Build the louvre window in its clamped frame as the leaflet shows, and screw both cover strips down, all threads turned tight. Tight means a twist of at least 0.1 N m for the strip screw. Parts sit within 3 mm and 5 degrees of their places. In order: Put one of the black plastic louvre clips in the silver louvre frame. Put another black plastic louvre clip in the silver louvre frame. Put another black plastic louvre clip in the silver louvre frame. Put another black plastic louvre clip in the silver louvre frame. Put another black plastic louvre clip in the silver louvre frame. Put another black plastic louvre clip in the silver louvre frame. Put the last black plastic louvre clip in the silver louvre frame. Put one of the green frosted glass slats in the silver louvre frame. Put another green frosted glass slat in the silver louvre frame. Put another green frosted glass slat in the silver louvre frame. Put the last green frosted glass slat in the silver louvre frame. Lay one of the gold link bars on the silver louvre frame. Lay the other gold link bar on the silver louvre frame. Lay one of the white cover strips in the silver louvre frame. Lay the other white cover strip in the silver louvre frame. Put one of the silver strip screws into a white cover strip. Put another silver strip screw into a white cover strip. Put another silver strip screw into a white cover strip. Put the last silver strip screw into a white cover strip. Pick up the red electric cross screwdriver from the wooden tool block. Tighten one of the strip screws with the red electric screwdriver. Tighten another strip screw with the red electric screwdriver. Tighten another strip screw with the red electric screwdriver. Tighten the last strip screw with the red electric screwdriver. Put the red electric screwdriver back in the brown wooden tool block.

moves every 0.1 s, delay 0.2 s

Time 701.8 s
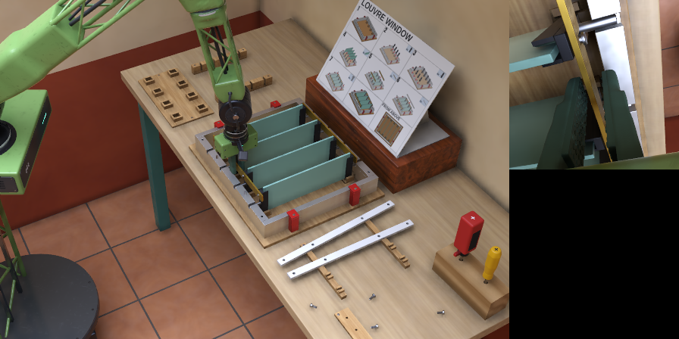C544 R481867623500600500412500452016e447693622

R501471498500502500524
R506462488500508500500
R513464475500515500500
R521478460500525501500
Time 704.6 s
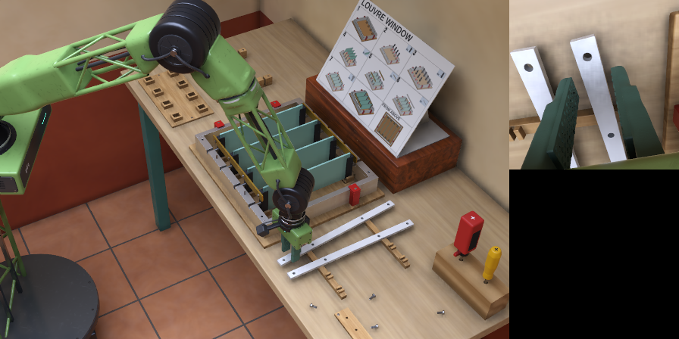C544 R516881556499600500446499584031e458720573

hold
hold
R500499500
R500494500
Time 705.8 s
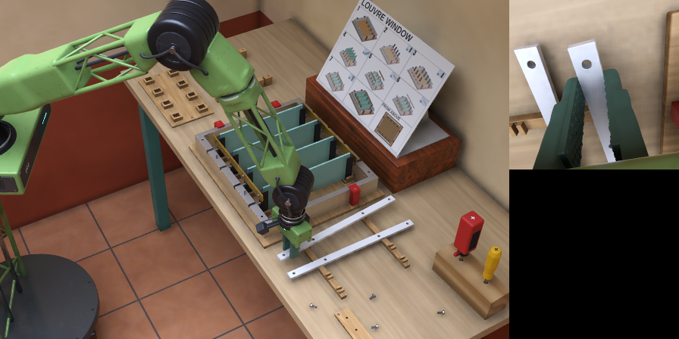C544 R516878556500600500446500584019e457717574

hold
R500492500
R500482500
R500470500
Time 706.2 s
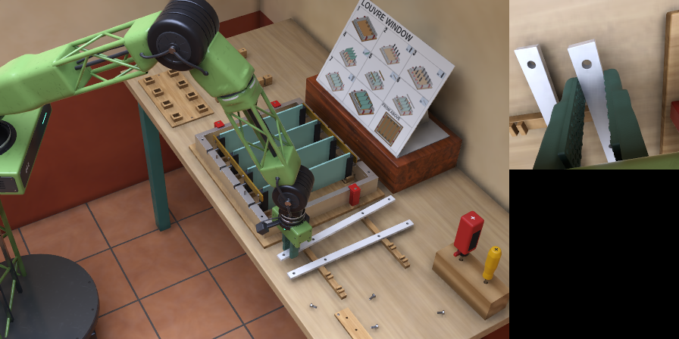C544 R515877556500600500446500584019e456716574

R500462500
R500454501500499499500
R499451503500496499500
R494461509501487500500
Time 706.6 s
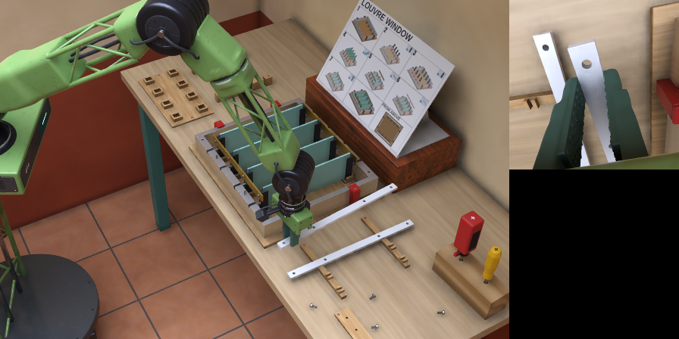C544 R515863556500600500445500584019e452708575

R489475515501479500500
R488488518500476500500
R488494518500475500500
R488498518500475500500
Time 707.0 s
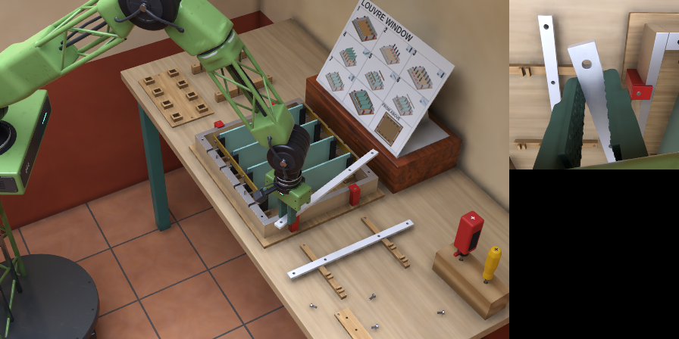C544 R512848561501600500424501565019e443694581

R488500518500476500500
R488500518501476500500
R488499518501475500500
R488499518500475500500
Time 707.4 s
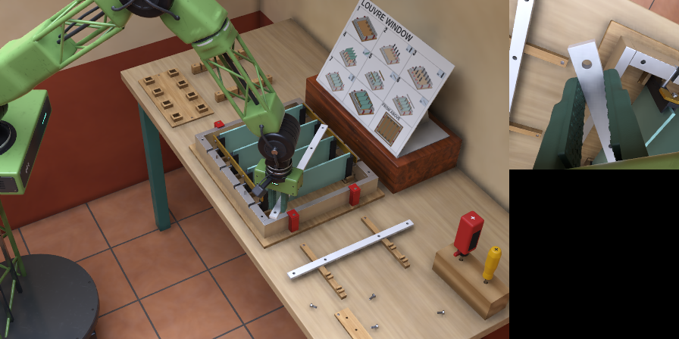C544 R506848569500600500405500532019e441690585

R487500518500475500500
R488500517501475500500
R488501518501475500500
R488503519500476500500
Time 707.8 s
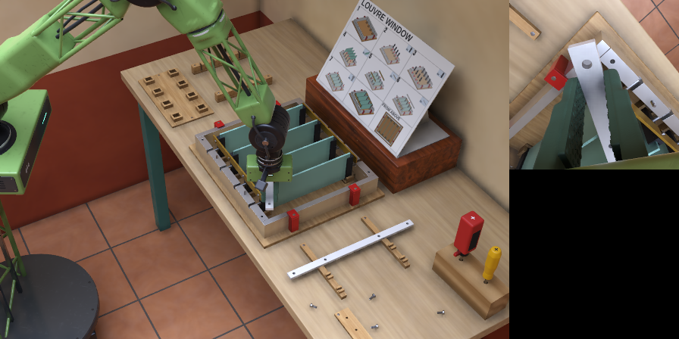C544 R501848577501600500400501492019e439687590

R488508517500477501500
R490515513501481501500
R493521510501486500500
R496525506501492500500
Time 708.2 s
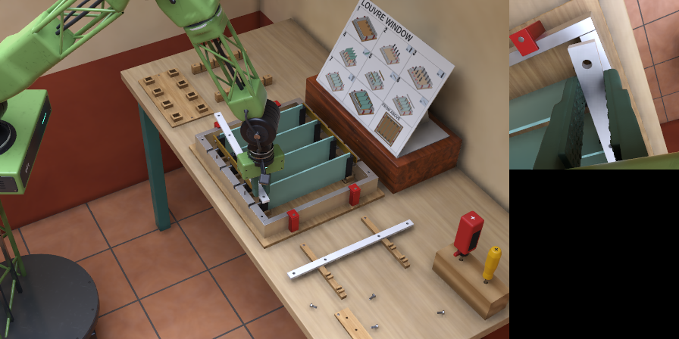C544 R496852584500600500409500459019e440687594

R498526503
R500523500
R500516500
R500508500
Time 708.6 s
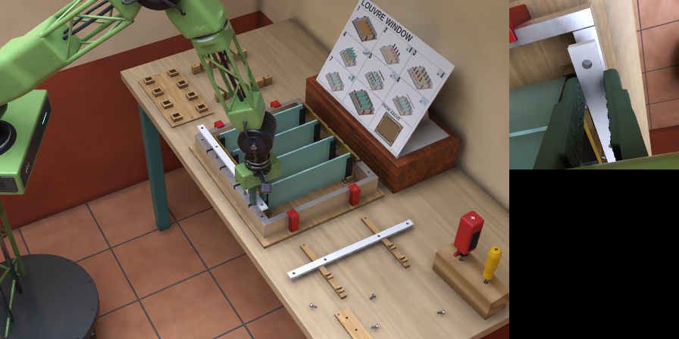C544 R495862586500600500412500453019e446694594

hold
hold
hold
hold
R499505500500500501500
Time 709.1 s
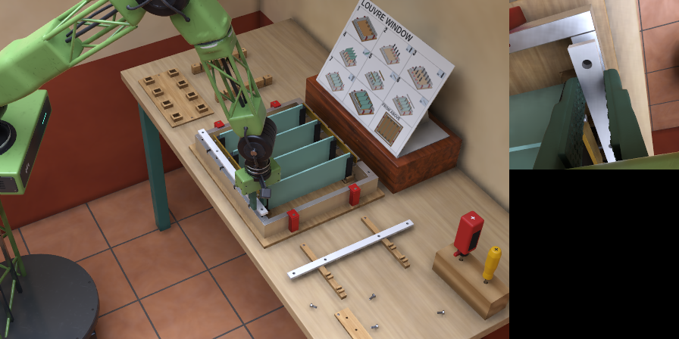C544 R495865586500600500412500453019e447696594

R499510500
R499512500
R499510500
hold
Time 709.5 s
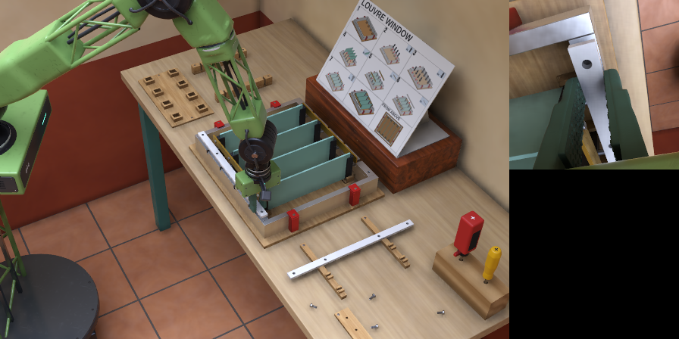C544 R495867586499600500412500452019e449698594

R500501500
hold
hold
R500500500500500500511
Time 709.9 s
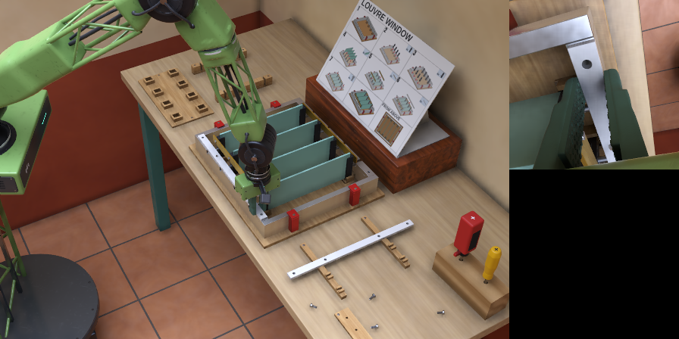C544 R495869586500600500412500453019e450700593

hold
hold
hold
R501493498500502500510
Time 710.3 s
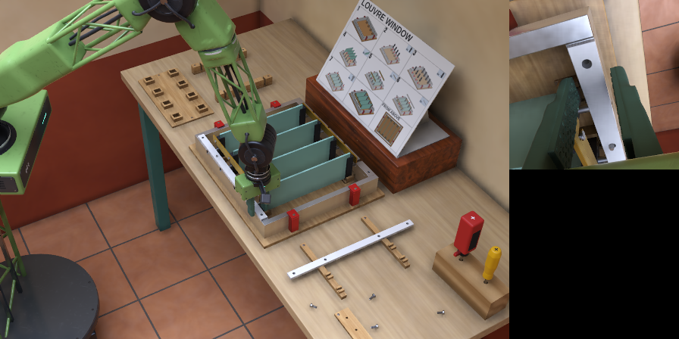C544 R495869586500600500412500453030e450700593

R503481495500505500500
R509479487500514500500
R517490475500527500500
R523500467500536500500
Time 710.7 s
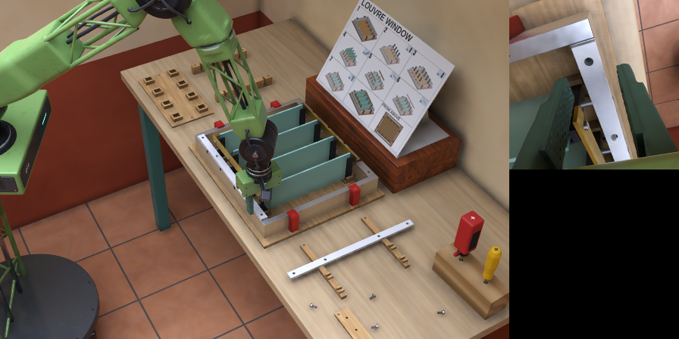C544 R496863583500600500407500462040e447696592

R523501465500538500500
R523499466500538500500
R523500466500538500500
R523500465500538500500
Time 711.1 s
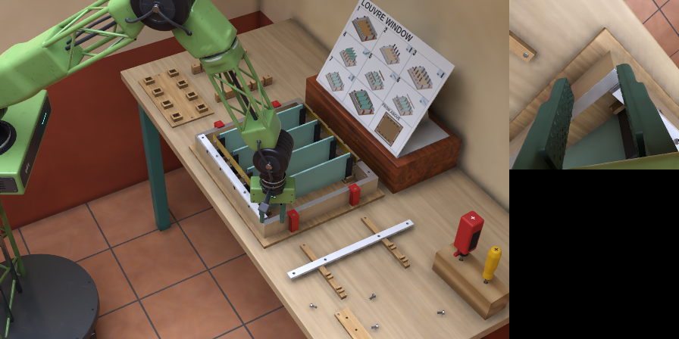C544 R506863568499600500402499518040e449701583

R523501465499538500500
R524503466499538499500
R523508466499538499500
R518516472500531499500
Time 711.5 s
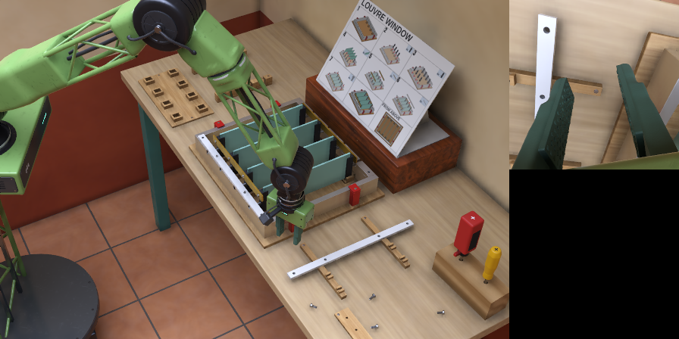C544 R517863553499600500428499569040e451708573

R511523484500518500500
R505520493500508500500
R502510498
hold
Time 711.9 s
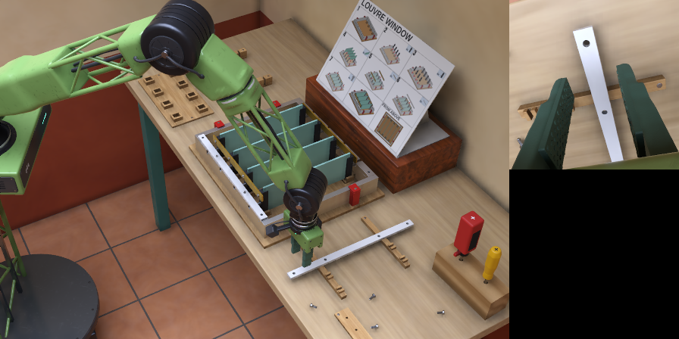C544 R522871544499600501453499588040e455717567

hold
hold
R500508500499500500491
R500515500
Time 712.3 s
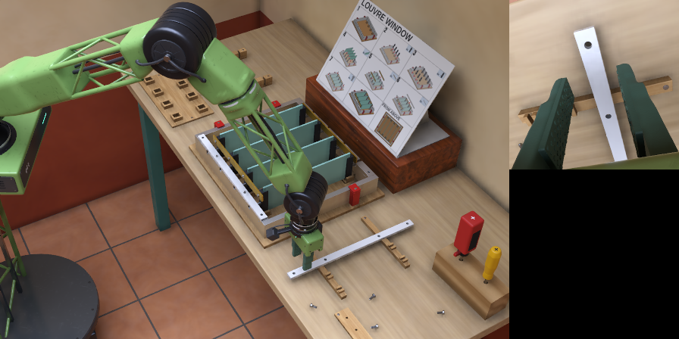C544 R522872544500600501454499589040e455717567

R500520501
R499519500
R500518500
R500514500500500499469
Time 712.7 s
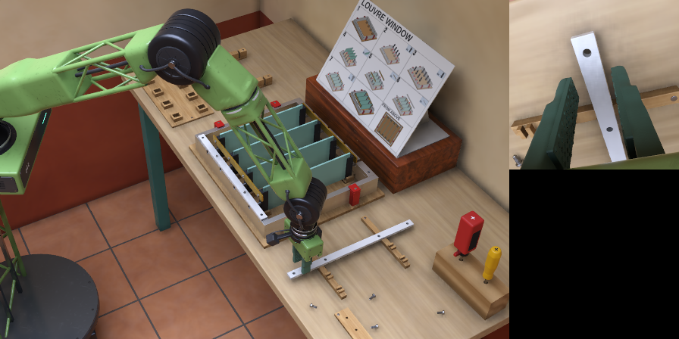C544 R522879544500600500454500589031e458723567

R500507500
R500502500500500500500
hold
R500500500
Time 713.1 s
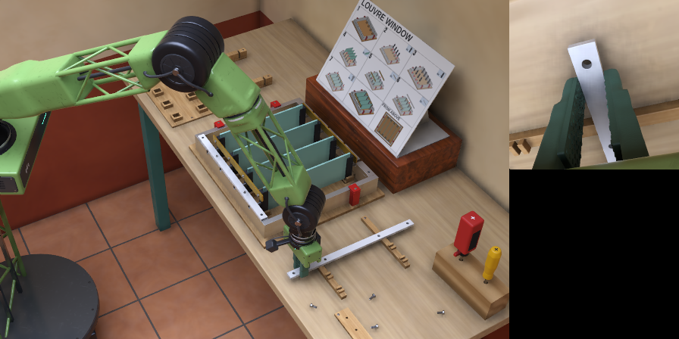C544 R522883544500600500454500589019e459725566

R500495500
R500489500
R500486500
R500488500
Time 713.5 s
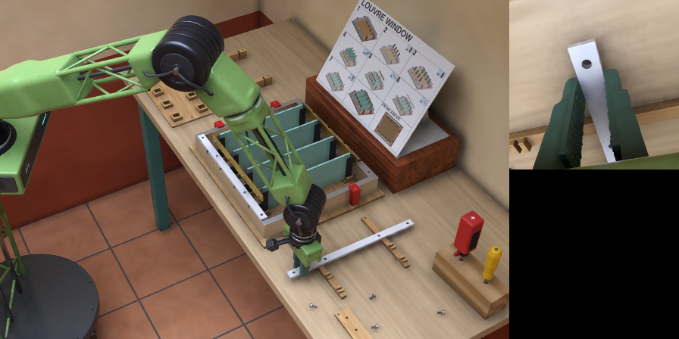C544 R522881544500600500454500589019e458724567

R500493500
hold
hold
R500492500
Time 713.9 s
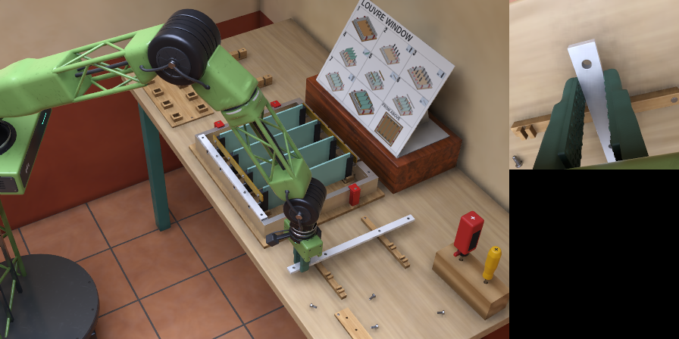C544 R522878544500600500454500589019e457721567

R500483500
R500473500
R501465500
R501454500
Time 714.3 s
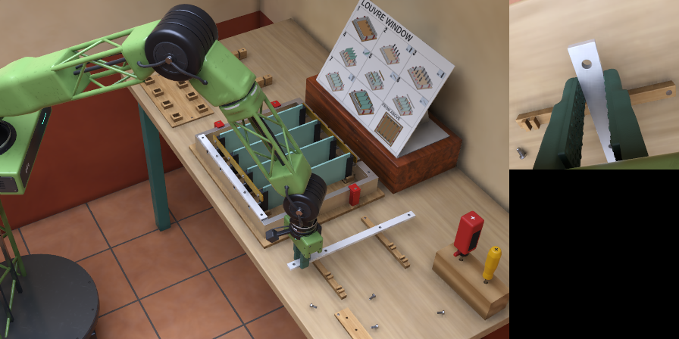C544 R522871544500600499454500589019e455717568

R501447502501499499500
R506447512501494499500
R513454523500488500500
R521472534500482500500
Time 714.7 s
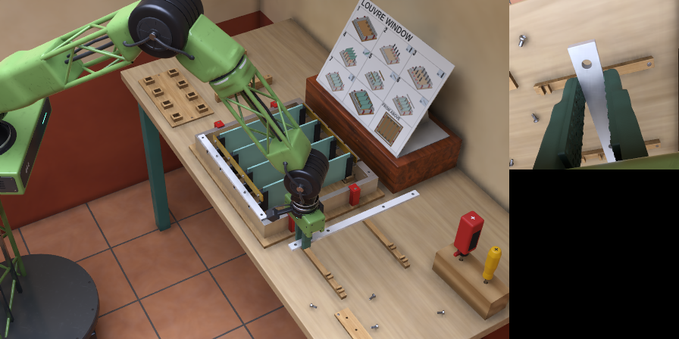C544 R523849546501600500450500587019e447703572

R525489541500478500500
R527497544500476500500
R527499546501476500500
R526500545501476499500
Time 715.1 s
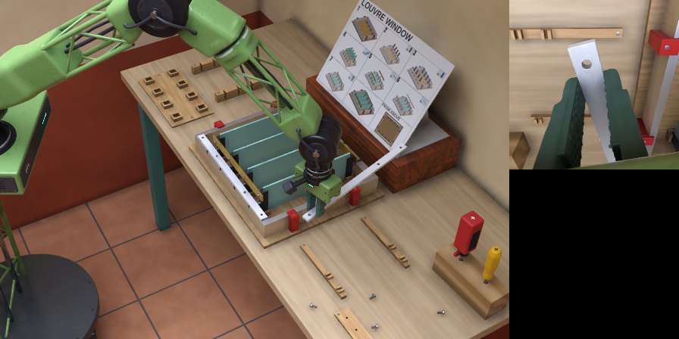C544 R533842563500600499425500566019e449701584

R527501544501476499500
R527500545500476499500
R526500545500476499500
R526500545501477500500
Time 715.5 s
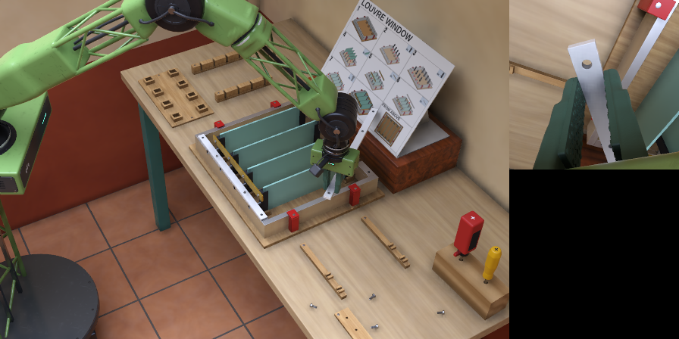C544 R545842583500600500406500534019e455706596

R526500544501477500500
R527500545501476499500
R526500545501476499500
R526500544500477500500
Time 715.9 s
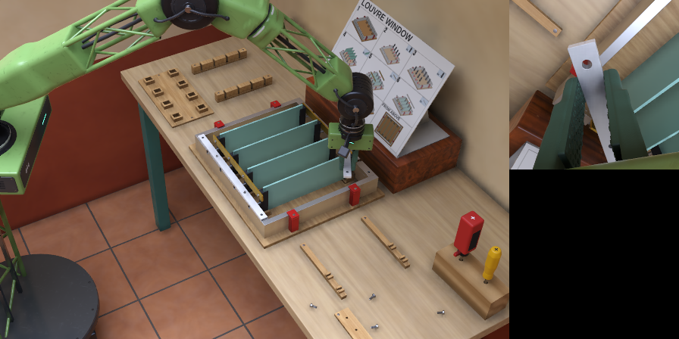C544 R557842602500600500400500497019e461714608

R525502543500477500500
R522506538501480499500
R518512530501484499500
R513517521501489500500
